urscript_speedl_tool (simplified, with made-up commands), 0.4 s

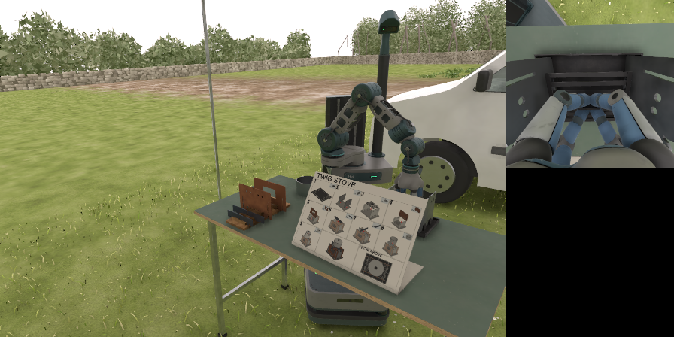R 617 624 1252, 1 100 -1, -2 -1 -100, 5, tips 0 -11 157, 12 0 157, 0 13 157, -14 0 157. Base. Camera 1479, -2 32 95, 100 5 0

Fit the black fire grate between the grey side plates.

speedl(in_tool([0.001, 0.000, -0.037, 0.00, 0.00, 0.00]), a=5)
rq_move(208)
set_thumb([0.000, -0.042, 0.005])
set_index([0.045, 0.001, 0.008])
set_middle([0.000, 0.043, 0.006])
set_ring([-0.044, 0.001, 0.007])
set_base([0.000, 0.000, 0.000])
